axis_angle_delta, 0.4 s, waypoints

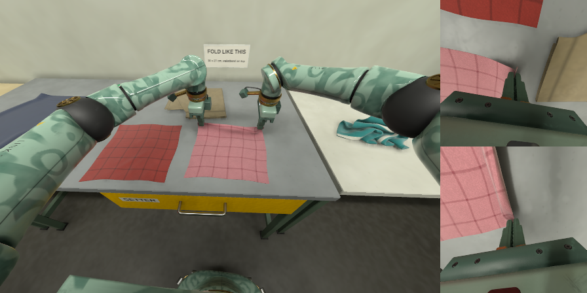R 651 -108 889, 11 0 -99, 99 1 11, 2. L 645 130 891, 9 0 -100, 100 1 9, 2. Base. Head 6 49. Camera 184 8 1276, 66 6 -75, 10 -100 0

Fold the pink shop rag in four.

right position: -3.9 -0.1 3.4; rotation: 0.03 -1.00 0.00 6.7; gripper: 0.2
left position: -3.8 0.0 3.5; rotation: -0.03 -1.00 0.00 6.9; gripper: 0.2
base: 0.0 0.0 0.0
